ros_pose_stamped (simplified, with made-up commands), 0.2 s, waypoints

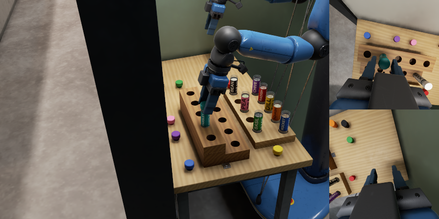R 342 -256 174, 29 -4 -96, -15 -99 0, 44. L 529 256 167, 29 -2 -96, -4 -100 1, 44. Base. Camera 808 1117 832, -14 -79 -60, -97 23 -8
right_pose: {position: {x: 0.3417, y: -0.2555, z: 0.1741}, orientation: {x: 0.986, y: -0.073, z: 0.149, w: 0.011}}
right_gripper: {position: 0.0442}
left_pose: {position: {x: 0.5286, y: 0.2563, z: 0.1671}, orientation: {x: 0.989, y: -0.019, z: 0.145, w: 0.007}}
left_gripper: {position: 0.0442}
base: {forward: 0.0000, left: 0.0000, turn_left: 0.000}

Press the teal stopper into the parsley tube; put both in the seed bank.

right_pose: {position: {x: 0.3417, y: -0.2557, z: 0.1741}, orientation: {x: 0.986, y: -0.073, z: 0.149, w: 0.011}}
left_pose: {position: {x: 0.5289, y: 0.2563, z: 0.1677}, orientation: {x: 0.989, y: -0.019, z: 0.144, w: 0.007}}
base: {forward: -0.0001, left: 0.0000, turn_left: 0.000}
